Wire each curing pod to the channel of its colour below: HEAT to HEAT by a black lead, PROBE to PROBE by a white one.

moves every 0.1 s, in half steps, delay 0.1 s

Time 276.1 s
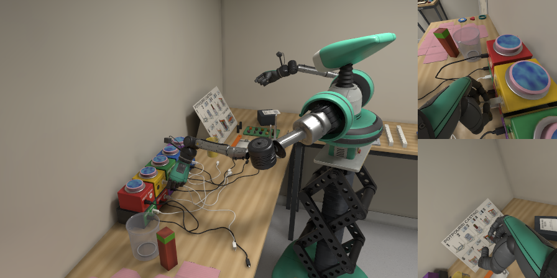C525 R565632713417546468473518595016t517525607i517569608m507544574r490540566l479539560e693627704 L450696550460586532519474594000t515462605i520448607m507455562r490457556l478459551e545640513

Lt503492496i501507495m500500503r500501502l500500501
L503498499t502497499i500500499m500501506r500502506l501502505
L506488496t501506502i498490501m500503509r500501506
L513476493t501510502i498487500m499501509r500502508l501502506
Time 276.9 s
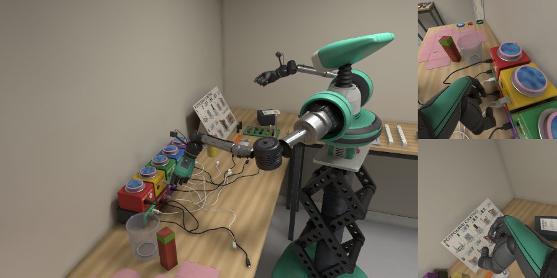C525 R564633713418547468473518595016t517525607i517569608m507544574r490540566l479539560e693627704 L457687548461585535529475592013t517473607i517433608m506457574r490460565l479461559e549635503

L589480545497536505500
L587498558497536505500
L584512563498538504500
L584516565498538504500
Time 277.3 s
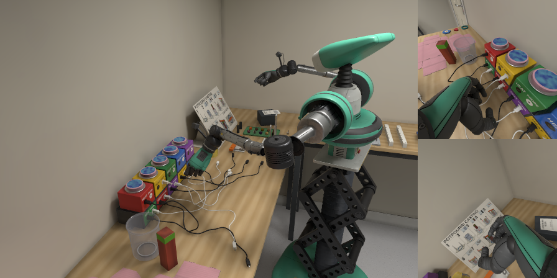C525 R564633713418547468473518595016t517525607i517569608m507544574r490540566l479539560e693627704 L476683559468585542553479582015t517474606i517432608m506456574r490460566l479461559e556628493

L583516567497536505500
L584516565497536505500
L584514565498538504500
L583514567498538504500
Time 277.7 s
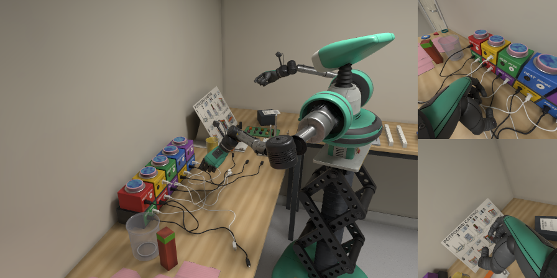C525 R564633713418547468473518595016t517525607i517569608m507544574r490540566l479539560e693627704 L494687573477585548574483565015t517475606i517432608m506456574r490460566l479461559e558627490

L583516567497536505500
L581516566497536505500e489514512
L581514566497536505500
L581512566497536505500
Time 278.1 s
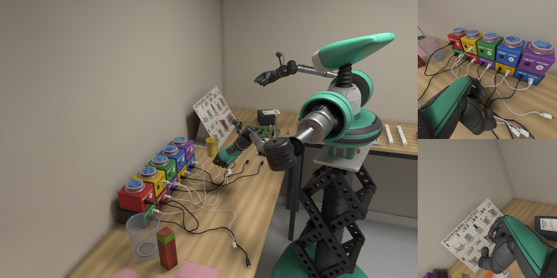C525 R564633713418547468473518595016t517525607i517569608m507544574r490540566l479539560e693627704 L512690588487585550589488543015t517475606i517432608m506456574r490460566l479461559e557630492

L584516565498536504500
L584514565498536504500
L583514567497536505500
L580514568499536506500
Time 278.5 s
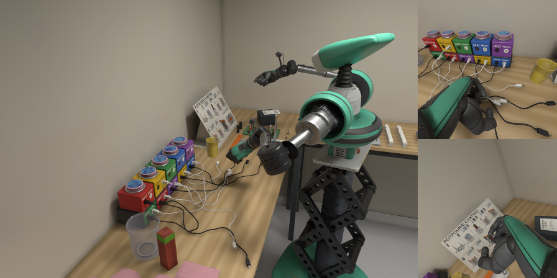C525 R564633713418547468473518595016t517525607i517569608m507544574r490540566l479539560e693627704 L530694603498586550598492518015t517475606i517432608m506456574r490460566l479461559e553637498

L581516566497536505500
L583516567497536505500
L582524564497536505500e489542553
L575534561498536504500e493538553
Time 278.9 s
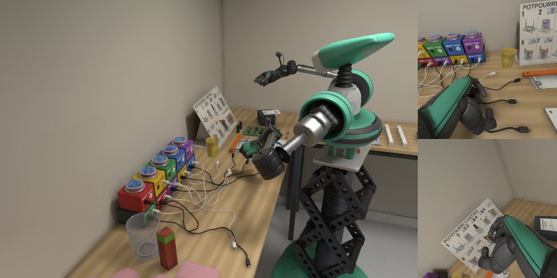C525 R564633713418547468473518595016t517525607i517569608m507544574r490540566l479539560e693627704 L548698618508588548600496491015t517475606i517432608m506456574r490460566l479461559e550648508

L561552551498536504500e501538543
L550570539498534504500e505536530
L529570522500526504500e508524515
L512562508501516503500
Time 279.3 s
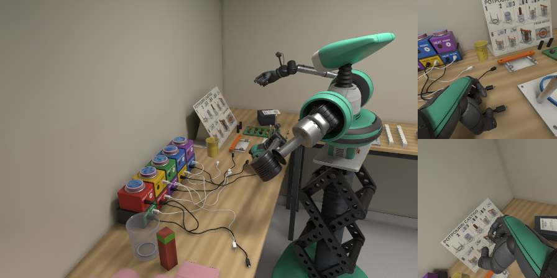C525 R564633713418547468473518595016t517525607i517569608m507544574r490540566l479539560e693627704 L561710628516589543594499466016t517475606i517432608m506456574r490460566l479461559e550656517

L502546501
L500530500500502500500
L501514498
hold
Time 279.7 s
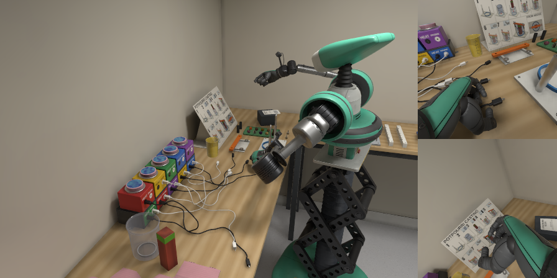C525 R564633713418547468473518595016t517525607i517569608m507544574r490540566l479539560e693627704 L562719628518589542592500461016t517475606i517432608m506456574r490460566l479461559e552659518

L498500499
hold
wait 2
L499504502t500495500i500505500
L499512506
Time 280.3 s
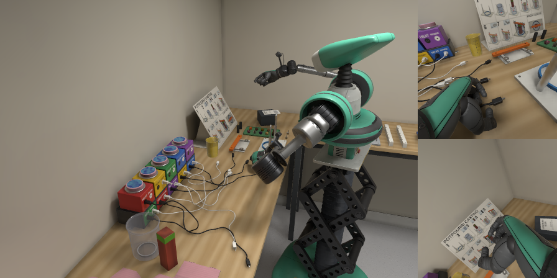C525 R564633713418547468473518595016t517525607i517569608m507544574r490540566l479539560e693627704 L561719628518589542592500461015t517474606i517432608m506456574r490460566l479461559e552659518

L499514506500502500500
L499514506t500499500i500501500
L500512504t500500499i501504498m500500499
L501510503t500501500i500501500m500500499
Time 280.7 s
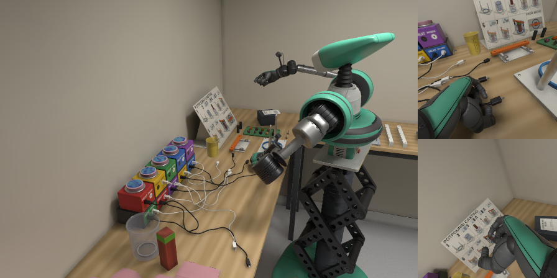C525 R564633713418547468473518595016t517525607i517569608m507544574r490540566l479539560e693627704 L561722630518589542592500460009t517470606i518436608m506456574r490460566l479461559e552661519

L500508500t500499499i500502499
L501506498t501494498i501505498m500500498r500500498l500500498
L499506497t500499500i500499500m500500501r500500501l501500500
Lt500500501i500498501r500500501l500500501
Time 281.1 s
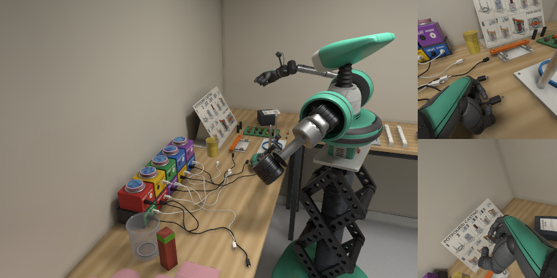C525 R564633713418547468473518595016t517525607i517569608m507544574r490540566l479539560e693627704 L561723630518589542592500460004t518467605i519440606m506457572r490460565l479461559e552661520

Lt499502502i499496502l500500501
Lt499500502i499500502
Lt499497501i500503501
Li500504501
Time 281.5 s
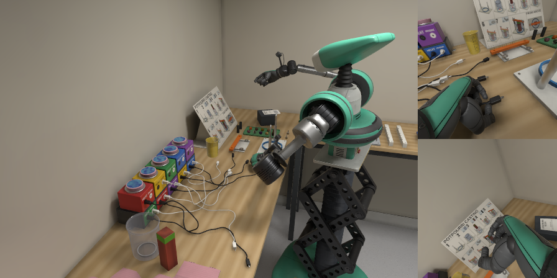C525 R564633713418547468473518595016t517525607i517569608m507544574r490540566l479539560e693627704 L561723630518589542592500460004t518467606i518439607m506457574r490460566l479461560e553661520

Lt500496500i501504500
Li500504500
Li500504500
Lt499498501i500504501
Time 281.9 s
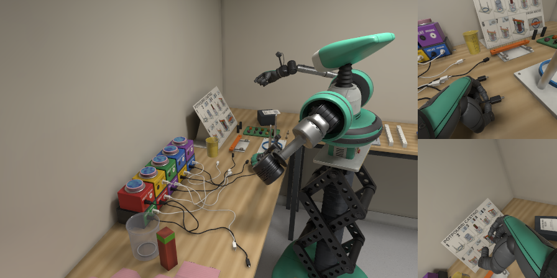C525 R564633713418547468473518595016t517525607i517569608m507544574r490540566l479539560e693627704 L561723630518589542592500460000t518464606i519443607m506457574r490460566l479461560e552661520

Lt499503501i500504501
Lt499503500i500505500
Lt499499499i500502499
Lt500492496i501506496m500500498r500500498l500500498
